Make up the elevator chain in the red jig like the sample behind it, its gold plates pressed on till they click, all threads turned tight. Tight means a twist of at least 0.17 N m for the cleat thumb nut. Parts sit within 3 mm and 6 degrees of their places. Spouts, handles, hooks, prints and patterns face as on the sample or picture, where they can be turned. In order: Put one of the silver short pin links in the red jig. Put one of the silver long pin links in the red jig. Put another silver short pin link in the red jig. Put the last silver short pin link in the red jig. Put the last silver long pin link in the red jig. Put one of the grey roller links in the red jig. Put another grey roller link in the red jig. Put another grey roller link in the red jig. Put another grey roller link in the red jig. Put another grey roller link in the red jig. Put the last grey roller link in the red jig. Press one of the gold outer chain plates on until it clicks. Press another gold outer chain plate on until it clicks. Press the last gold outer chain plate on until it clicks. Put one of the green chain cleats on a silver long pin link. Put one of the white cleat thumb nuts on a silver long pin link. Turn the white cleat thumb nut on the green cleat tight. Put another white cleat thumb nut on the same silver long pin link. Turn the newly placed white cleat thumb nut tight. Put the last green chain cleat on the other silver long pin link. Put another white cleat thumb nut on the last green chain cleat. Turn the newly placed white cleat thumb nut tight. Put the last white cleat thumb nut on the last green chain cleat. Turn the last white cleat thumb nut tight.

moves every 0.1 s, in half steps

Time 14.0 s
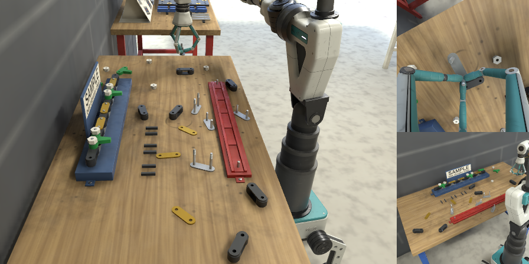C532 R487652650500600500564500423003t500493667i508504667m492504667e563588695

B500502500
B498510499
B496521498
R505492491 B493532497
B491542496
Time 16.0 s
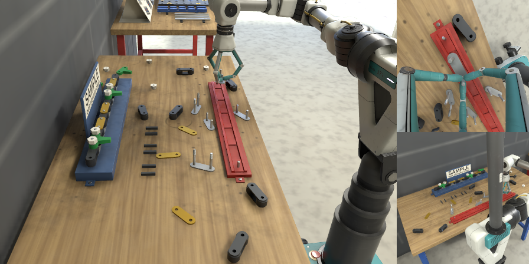C532 R527652576500600500560500420003t500493667i508504667m493504667e606588618

hold
hold
hold
hold
R503504492 B500500500
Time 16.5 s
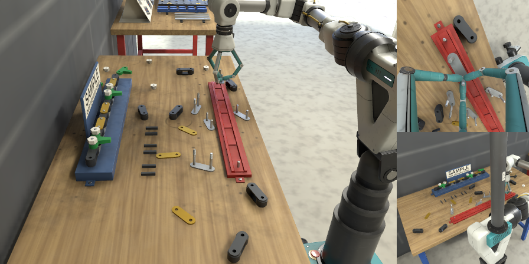C532 R527652577500600500560500420003t500493667i508504667m493504667e605588618

R503518492
R503532492502498500500
R501538492
R501532492
R503522494
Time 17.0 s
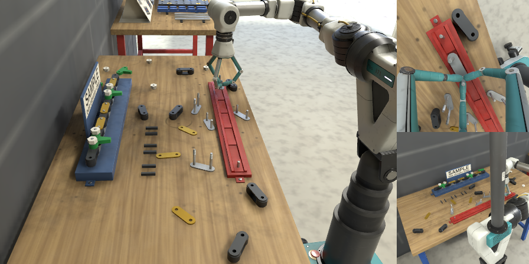C532 R526658576500600501560500420003t500493667i508504667m493504667e605588618

R502510496
hold
hold
hold
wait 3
R500502502
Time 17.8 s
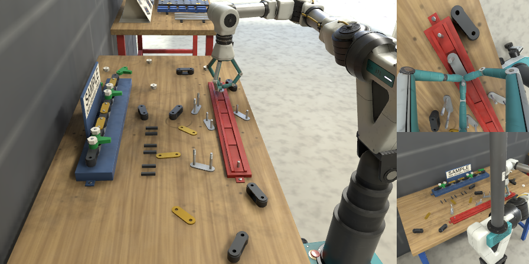C532 R526660576500600501560500420003t500493667i508504667m493504667e605588618

R498506504498500502500
R498510504
R500510502
R500512500500502500500
R500512498
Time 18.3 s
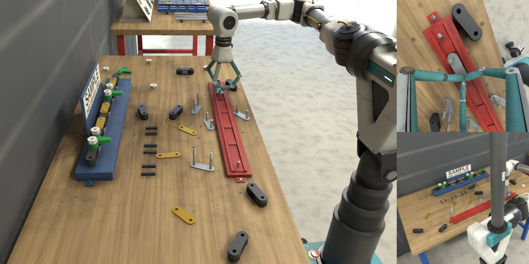C532 R526663577500600500560500420003t500493667i508504667m493504667e605588618

R500514498
R502512498
R502510498
R502508498
hold
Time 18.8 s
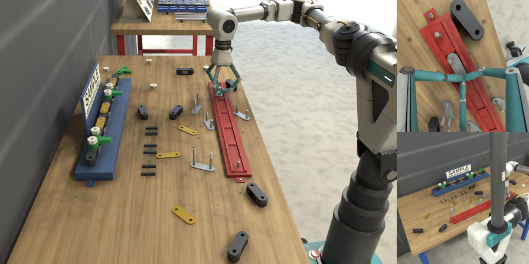C532 R526666577500600500560500420003t500493667i508504667m492504667e605588618

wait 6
Rt500502499i496498498m504498498
Rt500500501i499500500m501500500
Rt500499500i501500500m499500500
Rt500498500i502501500m498501500
Rt500498499i502501500m498501500
Rt500497500i502502500m498502500
Rt500493500i505503500m495503500
Rt500493500i505503500
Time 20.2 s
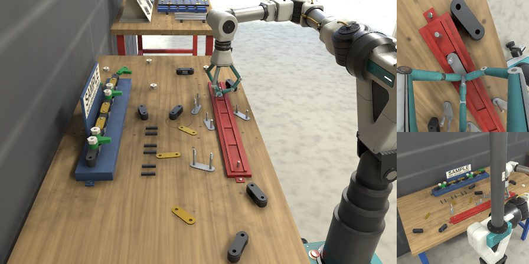C532 R526666577500600500560500420013t500487667i511506667m489507667e605588618

hold
hold
R502488498
R502474498
R495454487
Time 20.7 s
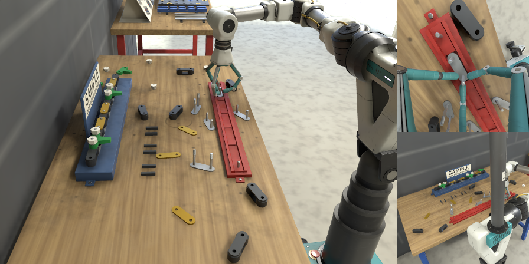C532 R526665577500600500560500420021t500483667i515508667m486508667e605588618

R483438472500504500500
R465434448500510500500
R447440427500520500500
R434454409502526500500
R427466401502532500500
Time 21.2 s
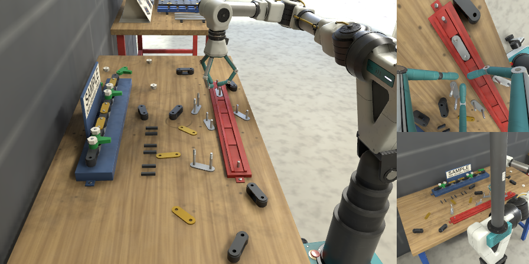C532 R518653566500600500552500415021t500483667i515508667m486508667e591593615

R427478399502532500500
R431488403500530500500e392524448
R442498418500524500500
R458508440500516500500
R475514464
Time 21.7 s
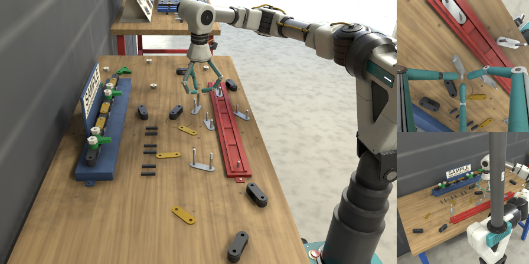C532 R504652548500600500534500406021t500483667i515508667m486508667e569598604

R490514483
R499510494500502502500
hold
hold
hold
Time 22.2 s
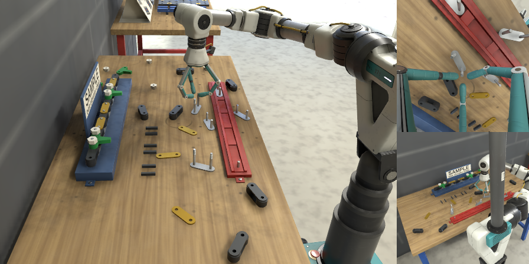C532 R502654546500600500533500405021t500483667i515508667m486508667e568599603

R502498498
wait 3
R502510498
R500524500
R500538500
R500546500
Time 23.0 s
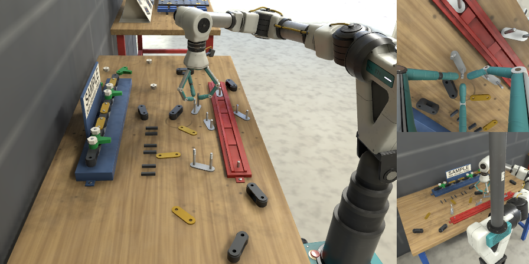C532 R502658546500600500533500406021t500483667i515508667m486508667e568600603

R502546500
R502540500
R504530498
R502520498
R502510498
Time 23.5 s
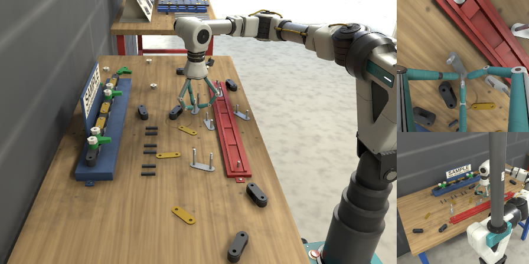C532 R502666546500600500533500406021t500483667i515508667m486508667e569602604

R502504498
hold
hold
hold
Rt500504500i496498500m504498500
hold
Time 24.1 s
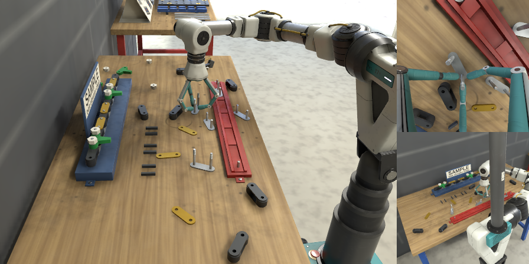C532 R502667546500600500533500405017t500485667i513507667m488507667e569602604

Rt500504501i496498501
Rt500504500i496498500m504498500
Rt500505500i496498500m504498500
Rt500505500i496497500m504498500
Rt500505500i496498500m504497500
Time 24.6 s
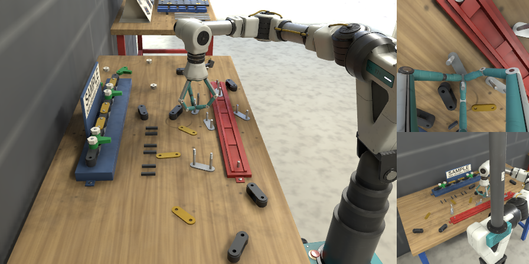C532 R502667546500600500533500405005t500491668i508505668m492505668e569602604

Rt500501499i498499499m501499499
Rt500503497i495497497m504497497
Rt500506495i492495494m508495494
R504492498
R506484499
